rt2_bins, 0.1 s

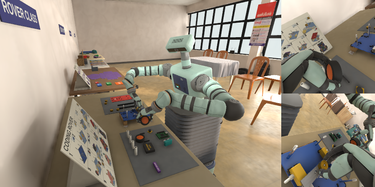R 490 -3 81, 0 -1 -100, -25 97 -1, 23, tips 13 22 104, 20 58 105, 6 57 105. L 522 230 116, -7 -34 -94, -98 20 0, 50, tips 14 -8 104, 20 -71 105, 5 -70 105. Base. Camera 793 921 560, -31 -88 -35, -94 34 -1

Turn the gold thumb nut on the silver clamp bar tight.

0 128 128 127 128 128 163 201 128 126 128 128 129 128 128 129 128 128 128 128 128 128 128 145 128 128 128 128 128 128 128 128 128 128 128 128
